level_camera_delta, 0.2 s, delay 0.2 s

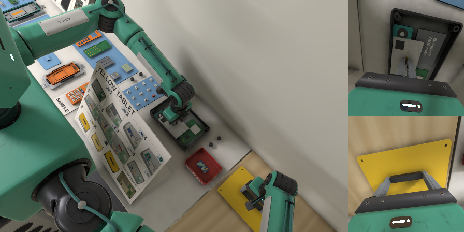R 401 923 179, -1 100 -1, -66 0 75, 89. L 107 918 484, 0 100 -1, 75 1 67, 5. Base. Camera 948, 10 87 49, 99 -11 0

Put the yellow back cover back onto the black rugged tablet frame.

R472453538500500500490 L496473506500496500511 B500500500
